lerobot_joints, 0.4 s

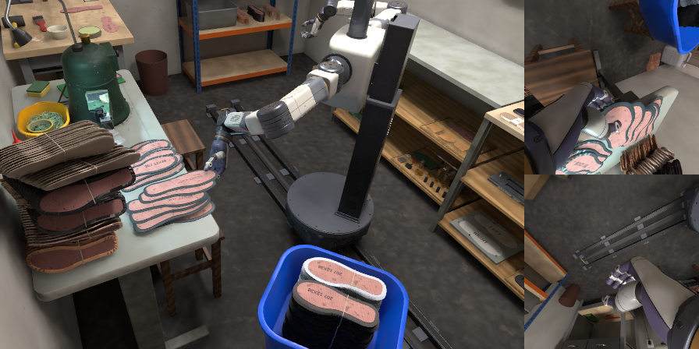R joints 71 106 -74 117 -104 55 32, 460 -564 884, 92 -23 -31, -30 8 -95, 21, tips 15 29 125, 21 65 125, 4 65 125, -12 65 122, -28 67 109. L joints 88 83 -120 112 -143 98 122, 341 623 759, 5 100 -1, 21 0 98, 23, tips 15 -28 124, 21 -66 126, 3 -66 125, -12 -66 122, -28 -68 109. Torso joints 536. Base. Camera -268 1544 1706, 30 -70 -65, -89 -44 6
{"right_j1.pos": 71.5, "right_j2.pos": 106.3, "right_j3.pos": -74.3, "right_j4.pos": 117.3, "right_j5.pos": -104.2, "right_j6.pos": 54.8, "right_j7.pos": 32.0, "right_grip.pos": 22, "right_thumb_x.pos": 14.9, "right_thumb_y.pos": 28.9, "right_thumb_z.pos": 124.6, "right_index_x.pos": 20.8, "right_index_y.pos": 65.0, "right_index_z.pos": 125.2, "right_middle_x.pos": 3.9, "right_middle_y.pos": 64.7, "right_middle_z.pos": 125.3, "right_ring_x.pos": -12.1, "right_ring_y.pos": 64.8, "right_ring_z.pos": 121.7, "right_little_x.pos": -27.6, "right_little_y.pos": 67.3, "right_little_z.pos": 109.4, "left_j1.pos": 87.7, "left_j2.pos": 83.2, "left_j3.pos": -120.5, "left_j4.pos": 112.1, "left_j5.pos": -142.9, "left_j6.pos": 98.1, "left_j7.pos": 121.9, "left_grip.pos": 24, "left_thumb_x.pos": 15.3, "left_thumb_y.pos": -27.7, "left_thumb_z.pos": 124.1, "left_index_x.pos": 21.1, "left_index_y.pos": -66.1, "left_index_z.pos": 125.6, "left_middle_x.pos": 3.5, "left_middle_y.pos": -65.9, "left_middle_z.pos": 125.0, "left_ring_x.pos": -12.3, "left_ring_y.pos": -66.5, "left_ring_z.pos": 121.8, "left_little_x.pos": -27.9, "left_little_y.pos": -68.0, "left_little_z.pos": 108.9, "t1.pos": 536.4, "forward.pos": 0.0, "left.pos": 0.0, "turn_left.pos": 0.0}

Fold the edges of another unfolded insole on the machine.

{"right_j1.pos": 71.5, "right_j2.pos": 106.3, "right_j3.pos": -74.3, "right_j4.pos": 117.3, "right_j5.pos": -104.2, "right_j6.pos": 54.8, "right_j7.pos": 31.9, "right_grip.pos": 22, "right_thumb_x.pos": 14.9, "right_thumb_y.pos": 28.7, "right_thumb_z.pos": 124.7, "right_index_x.pos": 20.8, "right_index_y.pos": 65.4, "right_index_z.pos": 125.3, "right_middle_x.pos": 4.0, "right_middle_y.pos": 64.6, "right_middle_z.pos": 125.3, "right_ring_x.pos": -12.1, "right_ring_y.pos": 64.8, "right_ring_z.pos": 121.7, "right_little_x.pos": -27.7, "right_little_y.pos": 67.5, "right_little_z.pos": 108.8, "left_j1.pos": 87.8, "left_j2.pos": 83.5, "left_j3.pos": -120.3, "left_j4.pos": 112.5, "left_j5.pos": -142.7, "left_j6.pos": 97.5, "left_j7.pos": 122.3, "left_grip.pos": 11, "left_thumb_x.pos": 15.4, "left_thumb_y.pos": -33.9, "left_thumb_z.pos": 124.1, "left_index_x.pos": 21.1, "left_index_y.pos": -57.4, "left_index_z.pos": 125.7, "left_middle_x.pos": 4.0, "left_middle_y.pos": -58.5, "left_middle_z.pos": 125.1, "left_ring_x.pos": -12.3, "left_ring_y.pos": -58.2, "left_ring_z.pos": 121.8, "left_little_x.pos": -27.5, "left_little_y.pos": -60.5, "left_little_z.pos": 108.9, "t1.pos": 536.4, "forward.pos": 0.1, "left.pos": -0.1, "turn_left.pos": 0.0}
